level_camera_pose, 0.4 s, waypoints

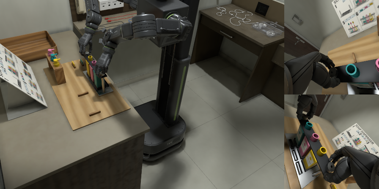R -291 745 1196, 0 100 1, -54 1 -84, 33, tips 12 16 104, 20 62 106, 5 63 106, -8 34 55, -18 33 49. L -180 747 1004, 0 100 1, 49 -1 87, 34, tips 13 -16 105, 20 -62 105, 5 -63 105, -8 -34 53, -18 -33 48. Base. Camera 1698, 3 66 75, 100 -4 0
R427686549500600501446501416033t500500500i500500500m500500500r500500500l500500500 L455687501500600501549499587034t500500500i500500500m500500500r500500500l500500500 B500500500

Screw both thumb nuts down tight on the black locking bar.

R427686549500600500488500401034i500501500l501500501 L455687501500600500479500598034r500500502l501500501
